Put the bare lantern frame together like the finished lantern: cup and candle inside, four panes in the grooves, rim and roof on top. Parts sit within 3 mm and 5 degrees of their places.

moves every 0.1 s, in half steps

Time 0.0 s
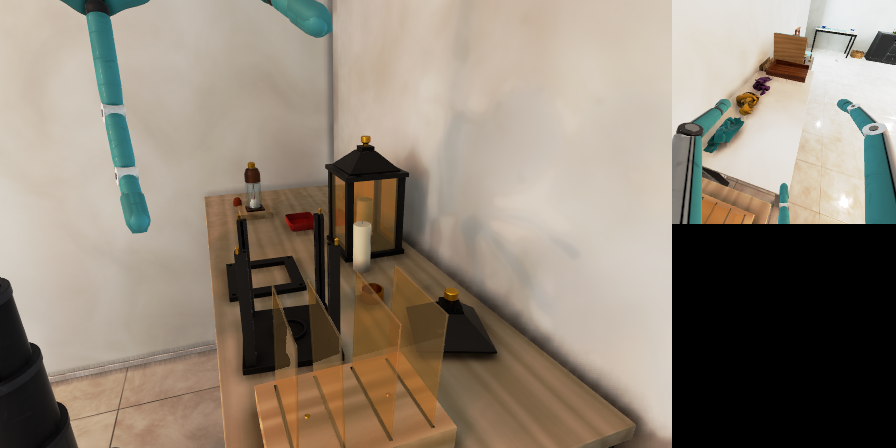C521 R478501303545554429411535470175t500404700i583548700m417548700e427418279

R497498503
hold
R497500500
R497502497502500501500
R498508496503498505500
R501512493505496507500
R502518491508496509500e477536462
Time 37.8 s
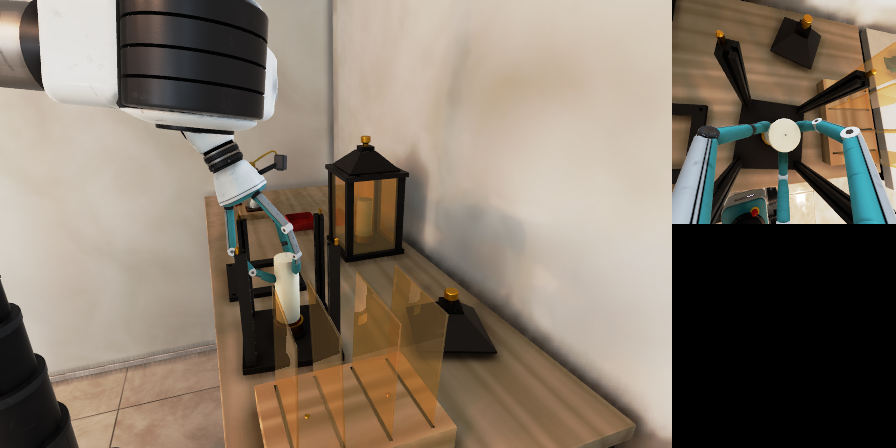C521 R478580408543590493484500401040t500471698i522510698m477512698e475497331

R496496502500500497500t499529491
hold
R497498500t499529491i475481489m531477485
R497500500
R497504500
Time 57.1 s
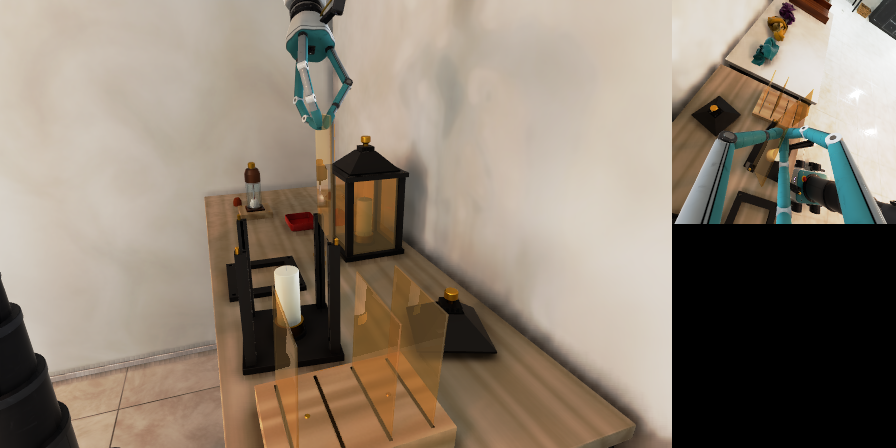C521 R495518414513578439402498478000t500493699i504502699m496502699e458442376

R498502490504500501500i476477484m526477483
R498502493
R497502495503500500500
hold
hold
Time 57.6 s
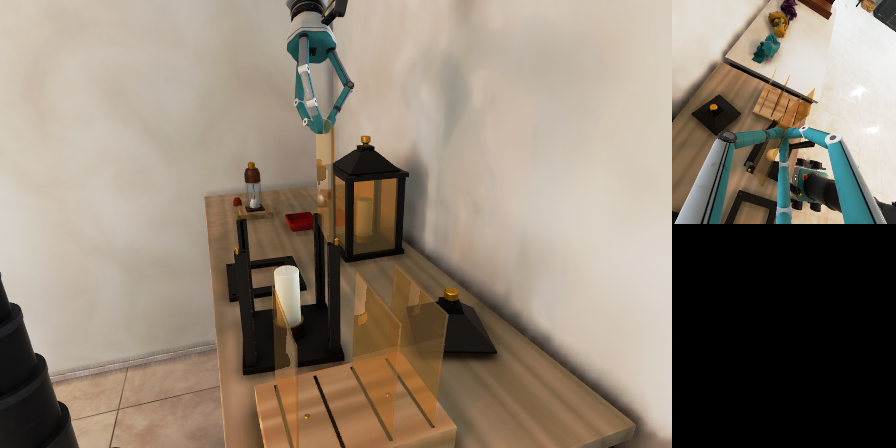C521 R495519413512579441402499478000t500492699i504502699m496502699e459442373

R496496502
hold
hold
R496504502
R496514502
R497532500
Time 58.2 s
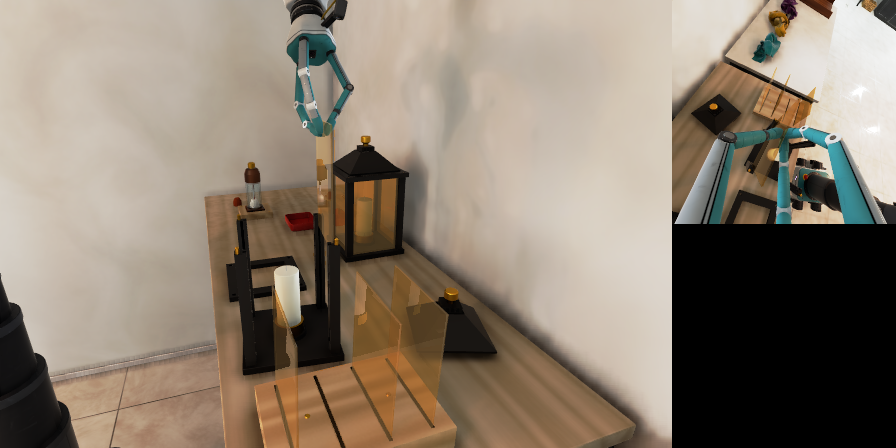C521 R495521413512580441402499478000t500492699i504502699m496502699e459442373

R497550500
R496570499503500500500
R496584499504500501500i477477484m525477483
R497592497509500502500
R497596497511500502500e523542486
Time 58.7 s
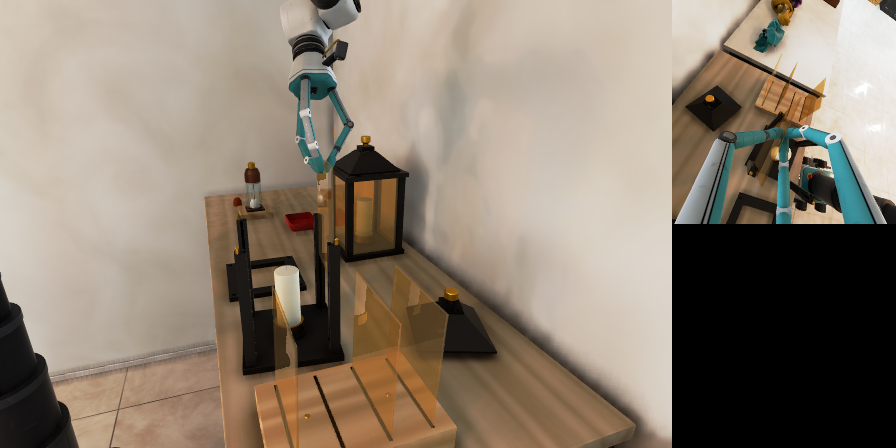C521 R495537413512581443403498478000t500492699i504502699m496502699e463449372

R498596496514500502500e524542481
R498594496516500503500e524542476
R497592497516500503500e528552471
R497584497516500503500e530560465
R497572497513500503500e525554471
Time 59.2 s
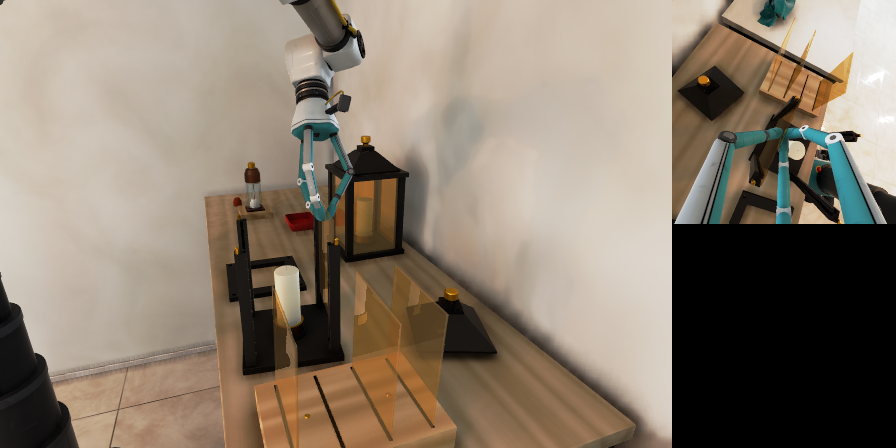C521 R495556412510587451403498478000t500492699i504502699m496502699e468459367

R497556497510500501500i478477485m524477484e518544479
R496540499507500501500e511528491
R496526502e507520495
R496514502
R496506502
